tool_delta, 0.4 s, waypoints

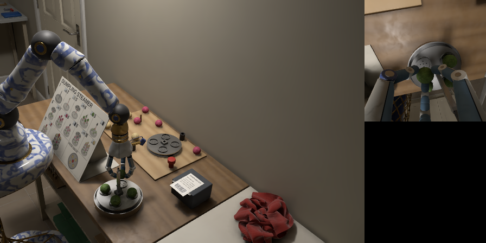R -149 902 1025, 5 99 -9, 1 -9 -100, 31, tips 0 -23 146, 19 11 147, -21 12 146. Base. Camera 1861, 5 53 84, 100 -9 0

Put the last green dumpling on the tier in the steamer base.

R500498524500500500485t500504499i494497497m505497498 B500500500
